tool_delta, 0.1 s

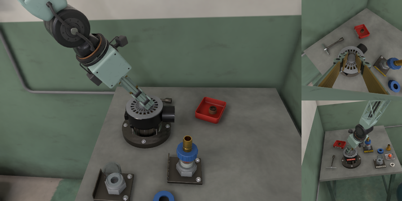R -54 483 634, 44 86 27, 52 0 -85, 34. Camera 1426, -4 61 79, 100 6 0

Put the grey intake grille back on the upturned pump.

R500500500500500500516
